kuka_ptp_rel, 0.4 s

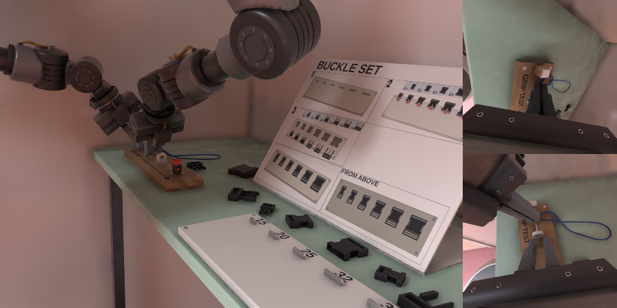R joints 13 28 -66 96 2 -41 -158, 424 -85 822, 53 38 -76, 72 -67 17, 17. L joints 11 5 -43 80 -18 -46 -71, 465 -35 822, 40 -45 -80, 58 -55 60, 2. Torso joints 931. Base. Camera -436 -539 1064, 93 28 -25, 30 -95 4

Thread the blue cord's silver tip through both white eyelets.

R: PTP_REL {A1 0.09, A2 -0.17, A3 -0.03, A4 -0.23, A5 -0.04, A6 0.01, A7 0.01}
L: PTP_REL {A1 -0.74, A2 -0.76, A3 -2.10, A4 0.38, A5 2.84, A6 -0.56, A7 -0.76}
L: GRIP(0.0)
